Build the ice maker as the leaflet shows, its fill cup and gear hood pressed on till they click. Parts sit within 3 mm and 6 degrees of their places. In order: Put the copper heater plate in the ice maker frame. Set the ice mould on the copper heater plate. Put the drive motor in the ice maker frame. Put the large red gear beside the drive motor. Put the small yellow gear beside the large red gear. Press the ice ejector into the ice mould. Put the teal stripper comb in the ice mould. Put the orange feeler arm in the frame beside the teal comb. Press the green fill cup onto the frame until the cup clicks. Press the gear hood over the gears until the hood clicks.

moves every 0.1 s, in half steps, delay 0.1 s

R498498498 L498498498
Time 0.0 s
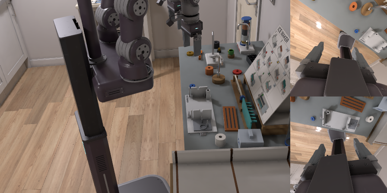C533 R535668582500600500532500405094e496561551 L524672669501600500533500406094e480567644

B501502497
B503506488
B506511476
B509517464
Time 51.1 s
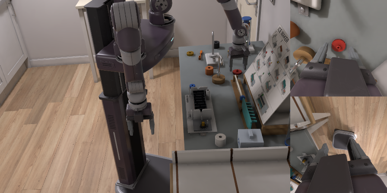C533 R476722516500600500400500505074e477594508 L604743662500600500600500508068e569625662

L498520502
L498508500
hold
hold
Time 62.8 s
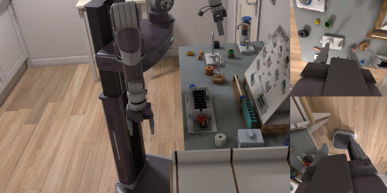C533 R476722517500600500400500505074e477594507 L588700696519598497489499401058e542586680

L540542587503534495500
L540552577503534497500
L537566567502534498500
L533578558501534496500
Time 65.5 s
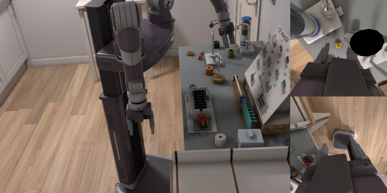C533 R476721517500600500400500505074e477594507 L606737727520596482435500424058e558632706

L502516498
L503522497
L505526495
L503520495
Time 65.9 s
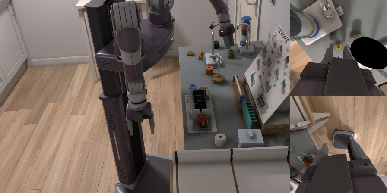C533 R476721517500600500400500505074e477594507 L607740726520596482435500424034e559635706

L502512498
hold
L498500500
hold
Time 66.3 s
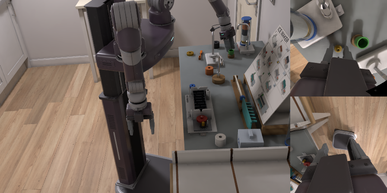C533 R476721517500600500400500505074e477594507 L608744726520596482435500424034e559638706

hold
L500498500500500500466
hold
hold
hold
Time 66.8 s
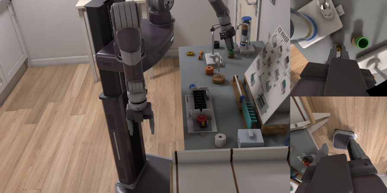C533 R476721517500600500400500505074e477594507 L608744726520596482435500424013e559638706

hold
hold
L498486500
L495470497
L483450489500496500500
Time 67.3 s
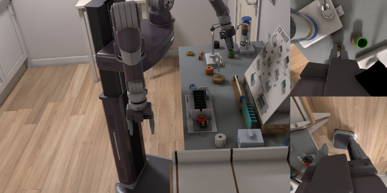C533 R476721517500600500400500505074e477594507 L608742726520596483435500424013e559637706

L472434477500492500500
L466418465500488500500
L465410452500486500500
L469412441498486502500
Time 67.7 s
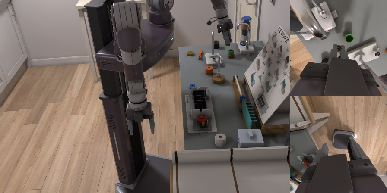C533 R476721517500600500400500505074e477594507 L601724719523596486442502419013e553615700

L476422429497486503500
L488434419498484500500
L498444408498484500500
L509462402498486502500
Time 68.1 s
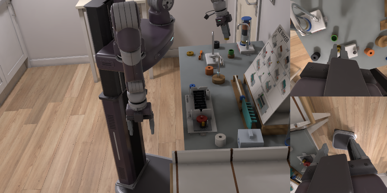C533 R476721517500600500400500505074e477594507 L598711704524596488451501413013e549602691

L520478395498486500500
L528494395498486500500
L530504397498488500500
L526508396498488500500
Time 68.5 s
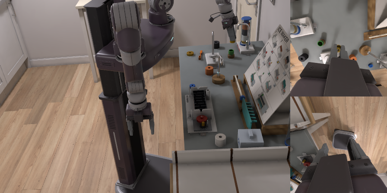C533 R476722517500600500400500505074e477594507 L602708682524597491461501408013e551595677

L519510393498488498500
L509508392498486498500
L501508391498486498500
L489510394498488500500
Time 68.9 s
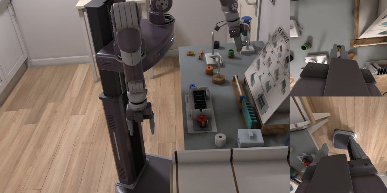C533 R476722517500600500400500505074e477594507 L606710659525596493470501405013e556594664

L481510396500488500500
L473510395500486500500
L465510397498486500500
L458510401498488500500
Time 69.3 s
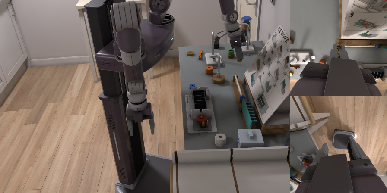C533 R476722516500600500400500505074e477594507 L601713636526596496480501402013e562592648

L450510403498488500500
L447508407498488498500
L443510408498488498500
L440512407498488500500
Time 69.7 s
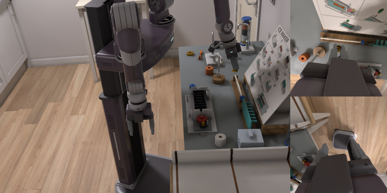C533 R476722516500600500400500505074e477594507 L590715616527596498489501401013e560592629

L443510410498488502500
L445510408498490500500
L443510408500490500500
L443510408500488500500
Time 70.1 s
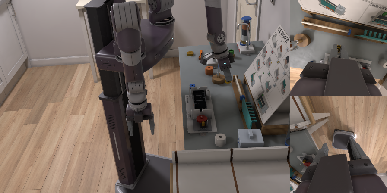C533 R476722516500600500400500505074e477594507 L578718596527596500498501400013e551595612

L440512407498488500500
L443512410498488500500
L443510408498488500500
L443510410498488500500
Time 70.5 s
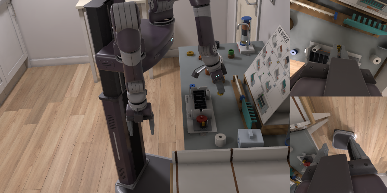C533 R476722516500600500400500505074e477594507 L565720576527596503508501400013e540599598

L441512411498488500500
L442514413498490500500
L445516418498490500500
L454520432498490500500
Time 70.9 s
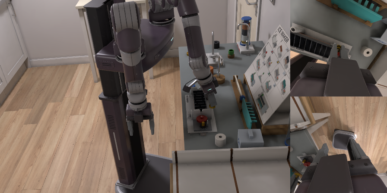C533 R476722516500600500400500505074e477594507 L552723556527596505517501401013e528608589

L466526448498490500500
L484526473
L496520493
L500510502
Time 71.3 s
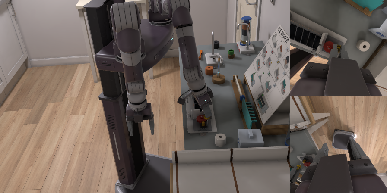C533 R476722516500600500400500505074e477594507 L546728546526596507522501403013e522618585

hold
hold
hold
hold
hold
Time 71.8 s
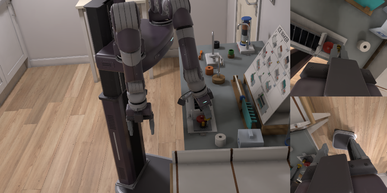C533 R476722516500600500400500505074e477594507 L546729546526596506522500402013e523619584

L499500504
hold
L499498504
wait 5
L500498502498498498500
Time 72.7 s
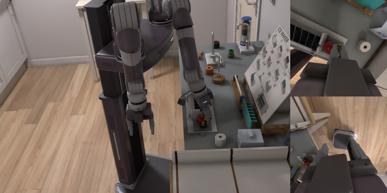C533 R476722516500600500400500505074e477594507 L546729547526596506522500402013e523619584

L502500502
L500502502498500500500
L500506502
L501510504
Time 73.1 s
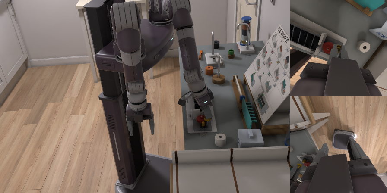C533 R476722516500600500400500505074e477594507 L547730547526596505523499403013e523619584

L499514504
L498518502
L498518502
L498516502
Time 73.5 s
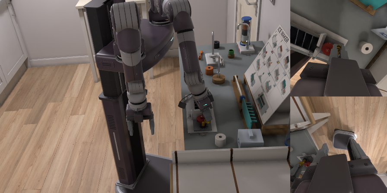C533 R476722516500600500400500505074e477594507 L547734547526596505523499403013e523622584

L498512502
L500508502
L500506502
hold
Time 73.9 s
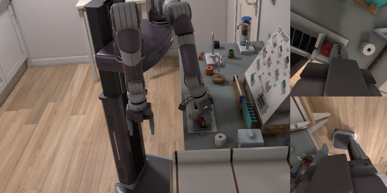C533 R476722516500600500400500505074e477594507 L547737547526596505523499403013e523625584

hold
hold
L498500502500500500511
hold
hold
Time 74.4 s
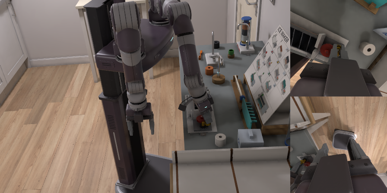C533 R476722516500600500400500505074e477594507 L547737547526596505523499403023e523625584

hold
hold
hold
R506498507500496500460 L498486502
R513500513500490500460 L499472504
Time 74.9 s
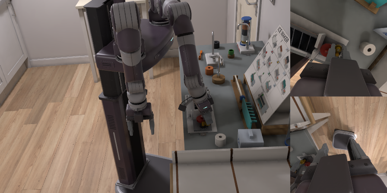C533 R476722516500600500400500505074e477594507 L547737547526596505523499403024e523625583

R526500523500480500460 L503454514498502500500
R536498533500472500476 L505442530498506502500
R546498539500466498500 L510446561499508504500
R550500542500462498500e561504536 L516462589501508506500e511458514
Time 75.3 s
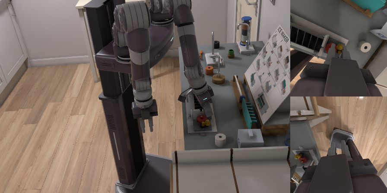C533 R482722521500600500401500488020e485595508 L548727551525597503520498402024e524615586

R550500542500462500500e563502545 L519478602501508506500e532444532
R550500542500462500500 L520486608499508504500
R550500542500462498500 L518494609499508504500
R550500542502462498500 L517500607501508506500
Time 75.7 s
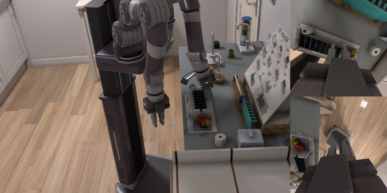C533 R494722530499600499408499460020e500596516 L552723572522598501513498401024e530602593

R550500540502462500500 L517502607501506506500
R550500542500462500500 L516502611501506504500
R550500542500462498500 L514502610501508504500
R550500542502462498500 L512502610501508504500
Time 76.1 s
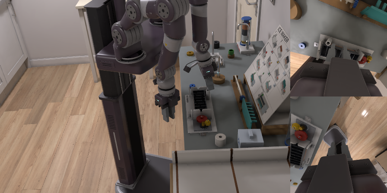C533 R505723538499600500423499436020e515596527 L557723595518598500508499400024e539598603

R550500542502462500500 L510504608501508504500
R550500540500462500500 L510504608501508504500
R550500540500462498500 L508502609501508504500
R550498540502462498500 L507502605501508504500
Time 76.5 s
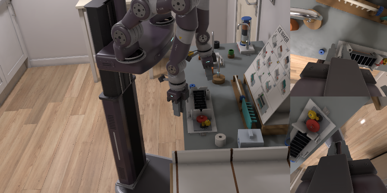C533 R516723547499600499445499417020e525596540 L559724618514599499502499400024e544598623

R550498540502462500500 L505502605503506503500
R550500540502464500500 L503502606502506502500
R552500540502462498500e514500528 L501502606502508502500e498504591
R549500538500462498500e521500549 L499502607503508503500e503502585
